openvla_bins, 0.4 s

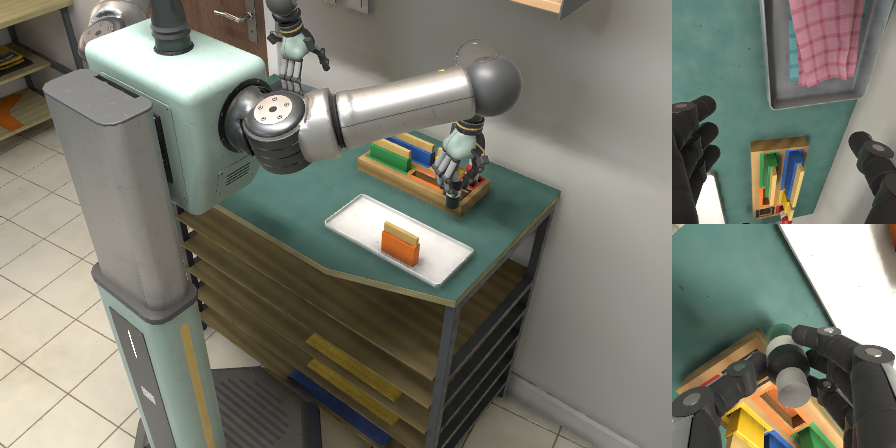R 278 -91 1515, -8 79 61, -93 16 -32, 29, tips 0 -22 145, 23 15 145, 0 25 147, -23 16 146. L -68 -381 1729, 27 67 69, 61 -67 42, 110, tips 0 65 145, 23 -62 147, 0 -63 146, -23 -63 147. Base. Camera 1016, -1 -77 -64

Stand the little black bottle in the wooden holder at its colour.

144 100 165 129 153 149 28 128 127 128 128 129 128 128 128 128 128 129 128 128 128 129 128 128 128 223 128 128 128 128 128 128 128 128 128 128 128 128 128 128 128
